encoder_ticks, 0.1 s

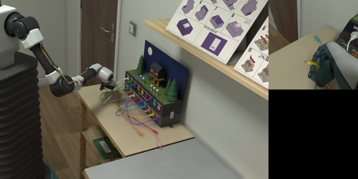R joints 0 35 92 53 -52 12, 462 -361 40, 5 43 -90, 99 -14 -1, 1, tips 17 34 107, 20 55 108, 7 45 63, -10 42 56, -22 42 51. Torso joints 424. Base. Camera -1147 -1362 1067, 79 39 -47, 48 -88 8
2049,2448,3100,2652,1460,2184,1,17,34,107,20,55,108,7,45,63,-10,42,56,-22,42,51,424,0,0,2048

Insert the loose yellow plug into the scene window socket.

1901,2452,3251,2420,1519,2517,1,19,44,102,21,46,103,7,45,63,-10,43,56,-21,42,51,424,0,0,2048
